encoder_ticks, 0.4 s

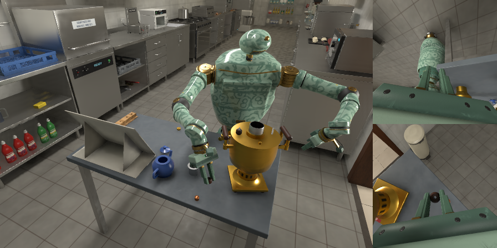R joints 86 27 -57 58 95 -87 9, 741 -214 129, 37 29 -88, 62 -78 1, 23. L joints 92 62 -89 99 147 -112 105, 433 299 87, -43 -27 -86, 54 -84 -1, 21. Torso joints 199. Base. Camera 1390 -265 788, -85 -6 -52, -7 100 0
3024,2357,1404,2704,3126,1061,2153,23,3092,2757,1039,3177,3722,769,3245,21,199,0,0,2048

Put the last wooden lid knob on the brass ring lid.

3152,2330,1430,2683,3264,877,2179,0,3092,2756,1039,3177,3722,769,3245,21,199,0,0,2048
